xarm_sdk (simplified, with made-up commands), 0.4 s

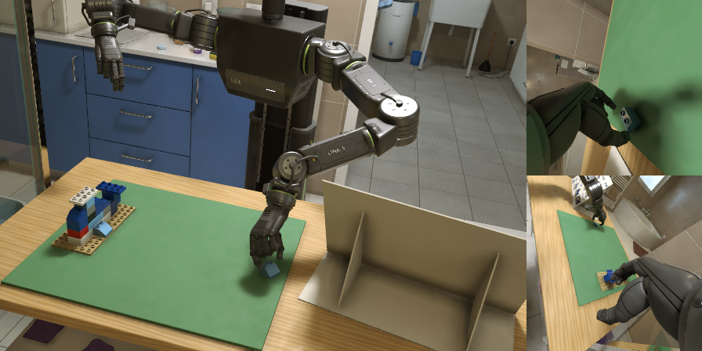R 439 -242 267, 0 0 -100, 61 79 0, 53, tips 13 6 104, 20 72 106, 6 72 105, -8 34 55, -18 33 50. L 596 314 42, 13 39 -91, -95 31 0, 29, tips 13 -11 104, 12 -68 105, 5 -36 62, -8 -34 55, -18 -33 50. Base. Camera 1452 678 742, -80 -37 -47, -47 88 9
right.set_servo_cartesian([438.7, -241.9, 266.9, -180.0, 0.1, 142.6])
right.set_gripper_position(562)
right.move_thumb(12.6, 6.2, 104.4)
right.move_index(19.7, 72.3, 105.6)
right.move_middle(5.7, 71.8, 104.8)
right.move_ring(-8.1, 33.9, 55.3)
right.move_little(-17.6, 33.1, 49.7)
left.set_servo_cartesian([595.6, 314.1, 42.1, -179.9, 24.0, -108.1])
left.set_gripper_position(301)
left.move_thumb(12.7, -10.9, 104.1)
left.move_index(12.4, -67.6, 105.2)
left.move_middle(5.4, -36.5, 61.9)
left.move_ring(-8.2, -33.5, 55.3)
left.move_little(-17.6, -32.6, 50.2)
base.move(0.0, 0.0, 0.0)

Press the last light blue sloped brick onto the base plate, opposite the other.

right.set_servo_cartesian([438.6, -242.0, 266.7, -180.0, 0.0, 142.6])
right.set_gripper_position(561)
right.move_thumb(12.6, 6.0, 104.4)
right.move_index(19.6, 72.4, 105.6)
right.move_middle(5.7, 72.3, 104.8)
right.move_ring(-8.1, 33.8, 54.9)
right.move_little(-17.4, 33.1, 49.9)
left.set_servo_cartesian([595.9, 314.8, 26.4, -179.9, 24.0, -108.1])
left.set_gripper_position(198)
left.move_thumb(12.8, -17.3, 104.1)
left.move_index(12.4, -59.5, 105.3)
left.move_middle(5.4, -36.4, 61.3)
left.move_ring(-8.3, -33.6, 54.9)
left.move_little(-18.2, -32.6, 49.4)
